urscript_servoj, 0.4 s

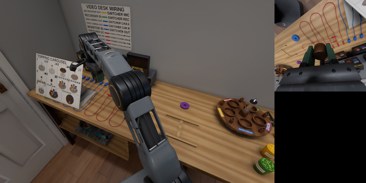R joints -6 35 55 0 90 -103, 602 59 270, -1 0 -100, 94 33 0, 35. Torso joints 475. Base. Camera 14 128 660, 67 -34 -66, -46 -89 0
servoj([-0.1071, 0.6125, 0.9667, 0.0037, 1.5675, -1.8040])
rq_move(160)
set_torso([0.475])
set_base([0.000, 0.000, 0.0000])

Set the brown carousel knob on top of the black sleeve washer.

servoj([-0.1039, 0.6096, 0.9592, 0.0045, 1.5777, -1.8559])
rq_move(185)
set_base([0.000, 0.000, 0.0005])
